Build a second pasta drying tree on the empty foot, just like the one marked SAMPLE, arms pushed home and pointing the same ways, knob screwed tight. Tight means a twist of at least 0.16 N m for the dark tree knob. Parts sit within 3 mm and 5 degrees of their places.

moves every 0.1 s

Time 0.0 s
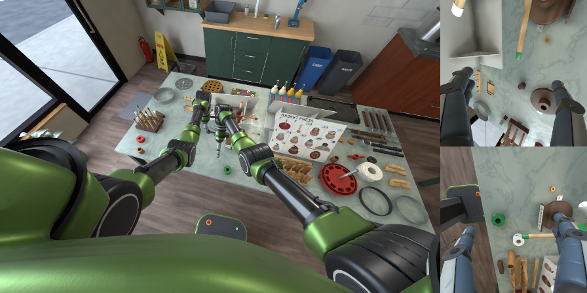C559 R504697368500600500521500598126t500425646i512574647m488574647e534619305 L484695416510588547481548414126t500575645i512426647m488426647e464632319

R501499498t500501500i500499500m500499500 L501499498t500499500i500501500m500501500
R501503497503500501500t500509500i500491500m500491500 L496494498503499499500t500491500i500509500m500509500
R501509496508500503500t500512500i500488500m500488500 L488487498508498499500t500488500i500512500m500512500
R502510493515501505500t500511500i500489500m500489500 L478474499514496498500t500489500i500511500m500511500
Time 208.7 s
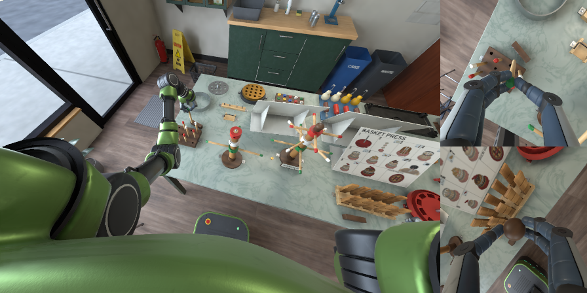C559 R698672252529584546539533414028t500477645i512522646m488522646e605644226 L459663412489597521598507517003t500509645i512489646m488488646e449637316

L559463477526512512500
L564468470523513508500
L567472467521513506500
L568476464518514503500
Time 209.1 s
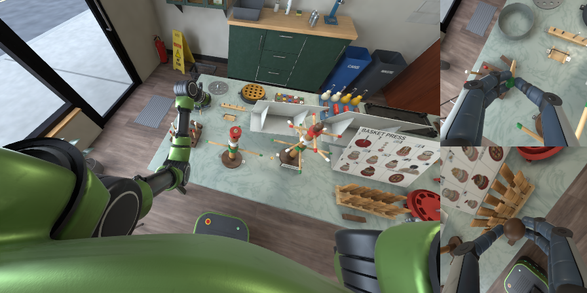C559 R698672252529584546539533414028t500477645i512522646m488522646e604644226 L479652405484585550599515506003t500509645i512489646m488488646e457645303

L569477463517514502500
L569478462517515502500
L570479461518516502500
L568479460518516502500
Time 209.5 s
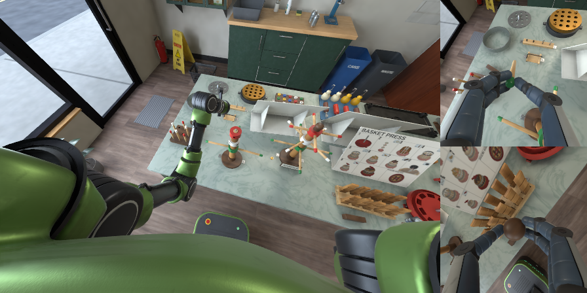C559 R698672252529584546539533414028t500477645i512522646m488522646e604644226 L503644392492572568598518492003t500509645i512489646m488488646e463650291

L566479457517516502500
L562480452515516503500
L558483445513516504500
L550488437511516506500
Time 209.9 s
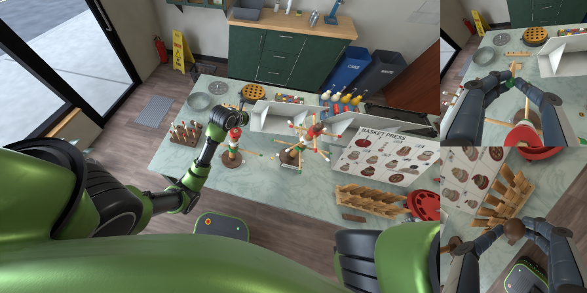C559 R698672253529584546539533414028t500477645i512522646m488522646e604644227 L525637377503559581595525478003t500509645i512489646m488488646e466653281

L542492431509515507500
L530501426507514509500
L520512423508512511500
L506528426515509514500
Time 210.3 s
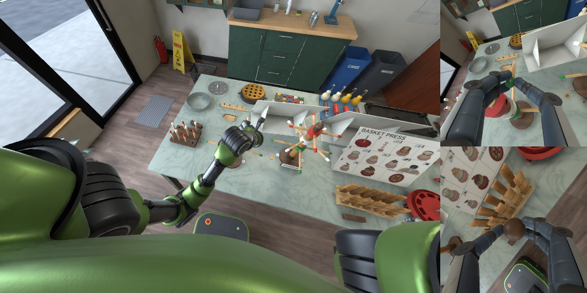C559 R698672253529584546539533414028t500477645i512522646m488522646e604644227 L538636353512551585587536467003t500509645i512489646m488488646e463655269

L494542430523508515500
L483552436530511517500
L478557440533515518500t500494498m500507497
L475560444529517520500
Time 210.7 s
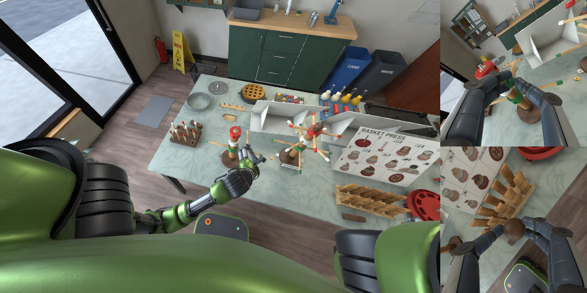C559 R698672253529584546539533414028t500477645i512522646m488522646e604644227 L534651331515525596574561472003t500509645i512489646m488488646e437656254

L474561446524517521500
L471561449518515522500
L467560454515511523500t500493497m500505498
L460555461513507523500
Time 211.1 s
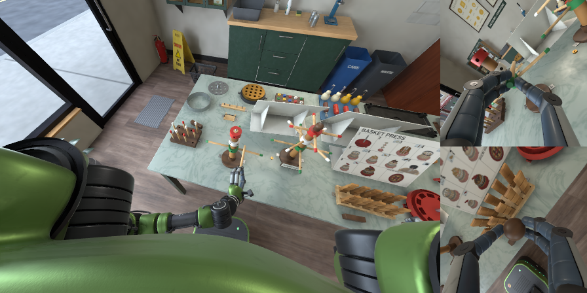C559 R698672253529584546539533414028t500477645i512522646m488522646e605644227 L526672314528507596551583479003t500509645i512489646m488488646e415650255

L456548470512503522500
L456537481512499518500
L462526491511497514500
L474515502508497509500
